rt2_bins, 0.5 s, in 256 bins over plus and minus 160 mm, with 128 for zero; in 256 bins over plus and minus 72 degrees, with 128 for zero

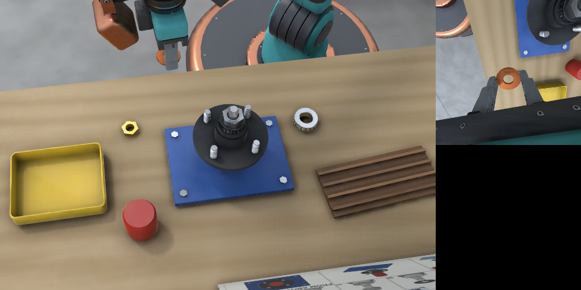R 432 -356 189, 0 1 -100, 99 15 1, 39. Base. Camera 1027 -364 909, -49 9 -87, 10 99 4

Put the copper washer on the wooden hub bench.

0 113 115 38 128 128 92 187 128 128 128
